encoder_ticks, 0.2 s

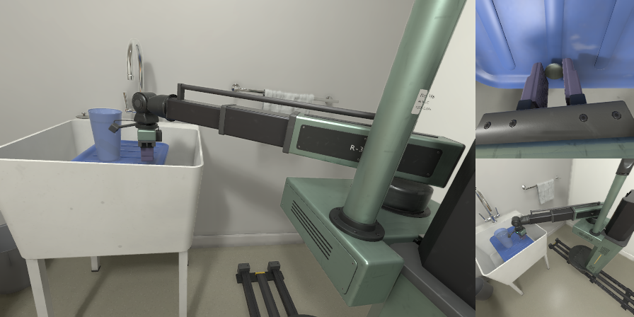R joints -57 160 161 0 -90 -43, 439 606 277, 0 0 -100, 99 17 0, 23. Torso joints 540. Base. Camera -311 470 563, 91 -23 -34, -20 -97 13
1396,160,161,2048,1022,1563,23,540,0,0,2048

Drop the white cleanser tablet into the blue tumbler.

1396,160,161,2048,1022,1563,20,568,0,0,2048
